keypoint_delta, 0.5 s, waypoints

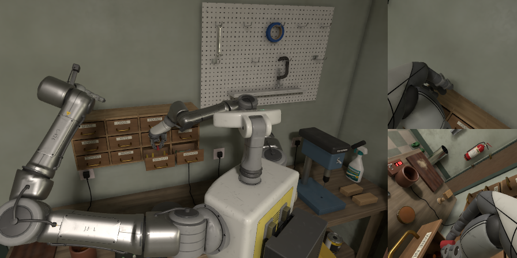R -183 571 1123, -9 95 31, -94 2 -33, 0, tips 17 39 135, 18 63 136, 7 48 69, -11 46 61. L -387 237 901, 45 43 78, 85 8 -53, 104, tips 9 10 133, 25 -112 135, 6 -113 135, -11 -113 131. Camera 1916, 0 39 92, 100 0 0

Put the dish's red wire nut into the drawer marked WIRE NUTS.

R499498518498500499498500499t503510497i501490497m500500499r500501500 L500500500500500500500500500
